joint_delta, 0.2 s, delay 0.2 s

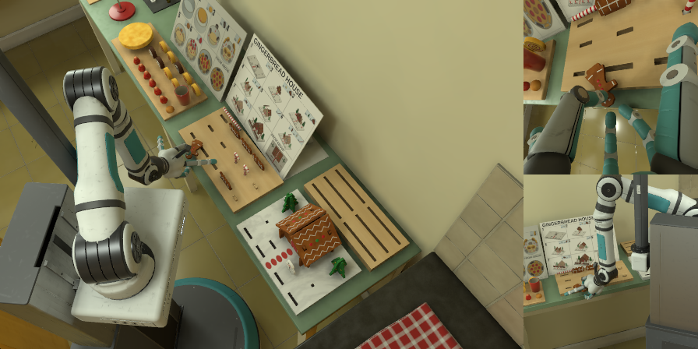R joints -103 62 118 -144 45 0, 43 520 26, 27 64 -72, -28 -66 -70, 26, tips 0 -21 147, 111 -36 130, 13 17 147, -12 17 147, -113 -36 129. Torso joints 865. Base. Camera 463 -302 1370, -9 50 -86, 99 9 -6

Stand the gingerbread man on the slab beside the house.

R507502488499492491500t500500501i501499499m500500500r499499500l501500500 B500500500
